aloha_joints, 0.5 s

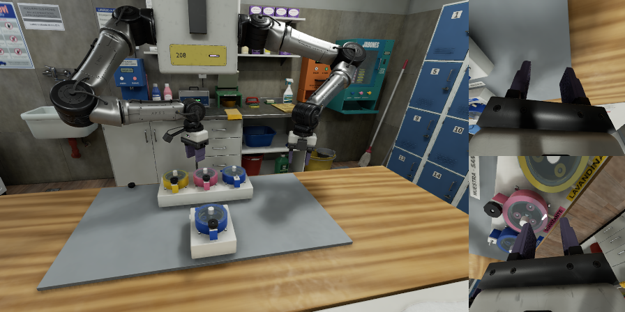R joints 53 23 -106 124 45 -86 -21, 243 -35 158, 0 1 -100, -78 -63 0, 41. L joints 54 71 -99 121 54 -61 36, 316 348 150, 0 0 -100, 42 91 0, 50. Torso joints 573. Base. Camera 1000 -38 504, -89 18 -42, 19 98 2
[0.935, 1.236, -1.731, 2.113, 0.940, -1.066, 0.628, 0.53, 0.932, 0.396, -1.852, 2.170, 0.786, -1.507, -0.367, 0.44, 0.573, 0.000, 0.000, 0.000]

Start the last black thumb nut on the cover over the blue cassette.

[0.936, 1.236, -1.730, 2.114, 0.941, -1.068, 0.627, 0.53, 0.917, 0.728, -1.972, 2.296, 0.624, -1.358, -0.486, 0.44, 0.573, 0.000, 0.000, 0.000]
